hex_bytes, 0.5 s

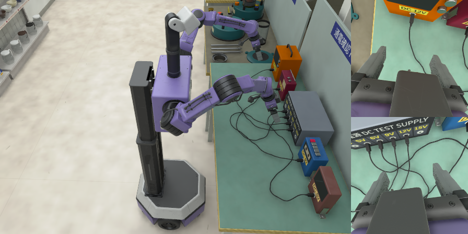R 492 1037 1033, 46 89 -2, -5 0 -100, 94. L 521 1038 1584, 40 92 -2, -5 0 -100, 94. Base. Camera 1204, -2 71 70, 100 2 0

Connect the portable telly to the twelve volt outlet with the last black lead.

7EF8027D78008008000007EA8017D4800800800000800800800
